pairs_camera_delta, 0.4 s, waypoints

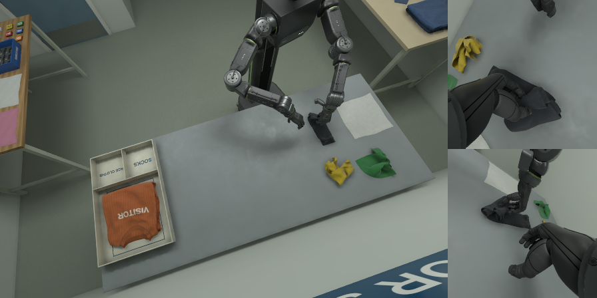R 416 -155 1190, 7 35 94, 95 26 -17, 46, tips 13 11 104, 18 69 106, 3 68 105, -10 69 102, -23 71 92. L 584 -190 1251, 9 -13 99, 4 -99 -13, 10, tips 13 -28 105, 18 -51 106, 3 -51 105, -11 -46 103, -24 -47 92. Base. Camera 1187, -7 -35 -93

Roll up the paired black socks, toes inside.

R: position x=+0 y=+0 z=+0 grip=+1 thumb thumb_x=+0 thumb_y=+0 thumb_z=+0 middle middle_x=+0 middle_y=+0 middle_z=+0 ring ring_x=+0 ring_y=+0 ring_z=+0 little little_x=+0 little_y=+0 little_z=+1 | L: position x=+1 y=+5 z=-1 rotation rx=+0.4 ry=+0.2 rz=-1.2 grip=-3 thumb thumb_x=+0 thumb_y=-2 thumb_z=-1 index index_x=+0 index_y=+1 index_z=+0 middle middle_x=+0 middle_y=+0 middle_z=+0 ring ring_x=+0 ring_y=+0 ring_z=-1 little little_x=+0 little_y=+0 little_z=+0 | base forward=+0 left=+0 turn_left=+0.0
